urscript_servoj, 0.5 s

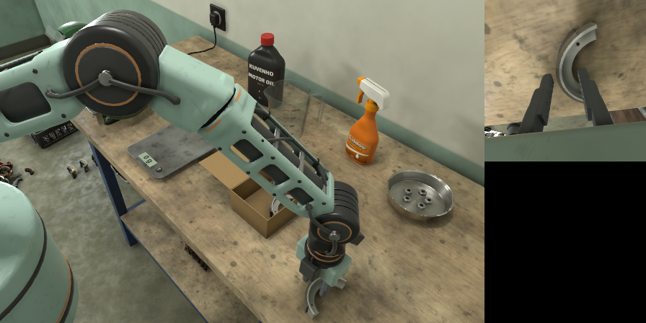R joints 81 65 -12 71 15 46 -53, 49 -671 14, -1 1 -100, -71 -71 0, 32. Torso joints 278. Camera -323 -549 704, 73 4 -69, 5 -100 -1
servoj([1.4187, 1.1323, -0.2165, 1.2471, 0.2686, 0.7961, -0.9166])
rq_move(154)
set_torso([0.278])

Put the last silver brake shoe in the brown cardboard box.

servoj([1.4224, 1.1575, -0.2115, 1.2374, 0.2710, 0.7772, -0.9182])
